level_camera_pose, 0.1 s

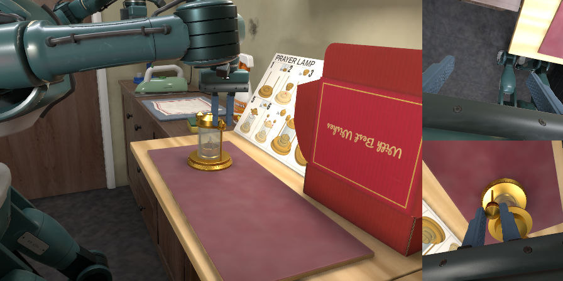R 30 227 789, -1 100 0, -99 -1 -16, 22. L -227 83 1092, 0 100 0, 37 0 -93, 110. Base. Camera 363, 1 33 94, 100 -2 0
R508557447499600500401499484022 L443521523500600500537500407110 B500500500

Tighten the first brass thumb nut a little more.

R508557447499600500400499495016
